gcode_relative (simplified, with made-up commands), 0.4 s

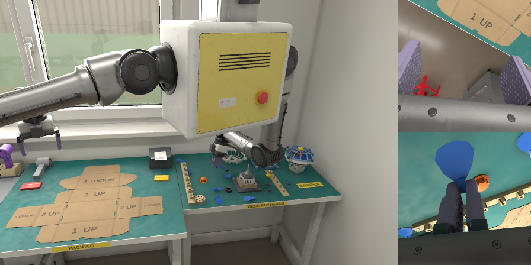R 370 -250 832, -16 32 -93, -92 30 26, 8. L 360 480 1099, 0 0 -100, 0 -100 0, 94. Base. Camera -605 426 1540, 79 -46 -41, -49 -87 3

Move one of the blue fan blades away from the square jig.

T1 G91 G1 X53.0 Y-1.8 Z-11.7 A-1.1 B10.9 C-33.3 S5.1
